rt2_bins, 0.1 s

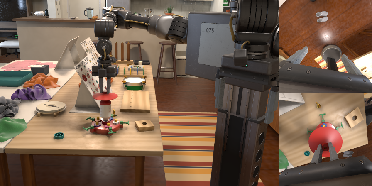R 369 -461 199, 0 0 -100, -60 80 0, 21. L 544 294 370, 0 0 -100, 0 -100 0, 110. Base. Camera 1126 558 597, -66 -69 -31, -72 69 2

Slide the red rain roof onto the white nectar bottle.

0 128 128 124 128 128 128 255 128 128 128 128 128 128 0 128 128 128
